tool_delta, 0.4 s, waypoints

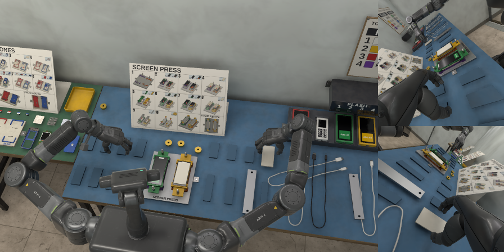R 240 1585 967, -2 100 1, -98 -2 18, 57, tips 15 10 124, 24 82 125, 6 82 125, -10 40 66, -21 39 59. L -380 1533 959, 0 100 0, -100 0 1, 60, tips 15 -9 125, 24 -84 125, 7 -84 125, -9 -40 66, -21 -39 59. Base. Camera 1635, -5 82 57, 100 6 0

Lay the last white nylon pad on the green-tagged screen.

R500502533500500500499t500500500i500500500m500501500r500500500l500500500 L500500500500500500499t500500500i500500500m500500500r500500500l500500500
